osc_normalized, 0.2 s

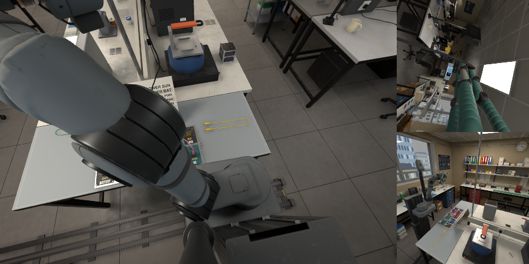R 377 138 1629, 55 -84 -7, 75 44 49, 15. Base. Camera 3 157 1708, 46 -8 -89, -17 -98 0

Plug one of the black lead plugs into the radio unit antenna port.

[0.000, 0.000, 0.000, 0.000, 0.000, 0.000, 0.84, 0.004, -0.094, 0.000]
